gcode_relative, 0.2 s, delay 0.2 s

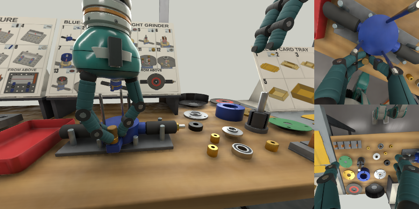R 358 -266 195, -1 0 -100, 1 100 0, 126, tips 0 -75 146, 12 74 147, -12 74 147. L 371 45 55, -3 5 -100, 40 -91 -6, 5, tips 0 12 145, 12 -9 146, -12 -10 147. Base. Head -6 16. Camera 190 -10 149, 96 -10 -27, -11 -99 0

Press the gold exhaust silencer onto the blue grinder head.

T2 G91 G1 X0.0 Y0.0 Z0.0 A0.0 B0.0 C0.0 S15.1
T2 M100 (thumb) 0.0 3.1 0.1
T2 M100 (index) 0.0 -3.9 0.1
T2 M100 (middle) 0.0 -4.2 0.2
